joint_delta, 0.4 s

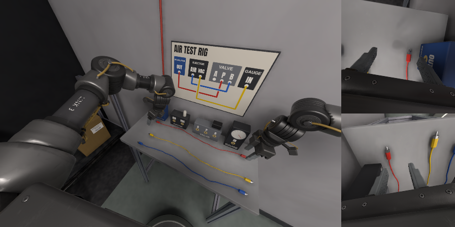R joints 97 43 -103 108 -70 3 69, 510 -262 79, 4 16 -99, -100 7 -3, 45. L joints 100 16 -121 79 -80 0 44, 612 276 70, 11 36 -93, 95 -31 -1, 90. Torso joints 739. Base. Camera 132 22 592, 72 21 -67, 28 -96 0

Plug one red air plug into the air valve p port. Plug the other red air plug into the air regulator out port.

R478473489417501501528500 L495433430443507524557500 B500500500
